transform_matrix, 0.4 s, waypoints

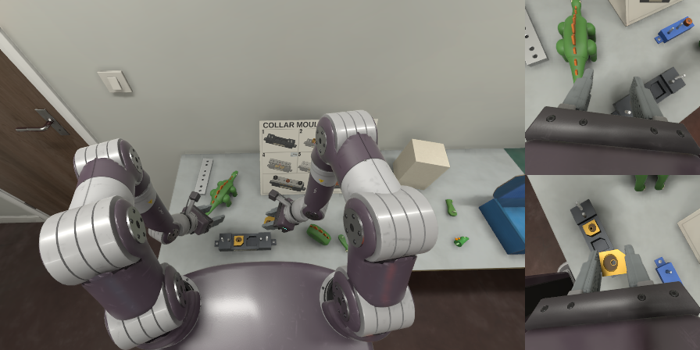R 339 -33 164, 17 55 -81, 95 -31 0, 37. L 377 164 150, 54 -45 -72, -64 -77 1, 56. Base. Camera 14 -1 919, 57 -2 -82, -3 -100 0
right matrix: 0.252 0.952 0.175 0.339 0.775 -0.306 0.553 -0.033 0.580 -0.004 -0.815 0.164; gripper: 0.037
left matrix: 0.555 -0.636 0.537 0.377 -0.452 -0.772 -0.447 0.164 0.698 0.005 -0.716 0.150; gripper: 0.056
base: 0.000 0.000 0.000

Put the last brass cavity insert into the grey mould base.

right matrix: 0.011 1.000 0.002 0.311 0.810 -0.010 0.587 0.038 0.587 -0.005 -0.810 0.124; gripper: 0.001
left matrix: 0.624 -0.489 0.610 0.388 -0.351 -0.872 -0.340 0.181 0.698 -0.002 -0.716 0.134
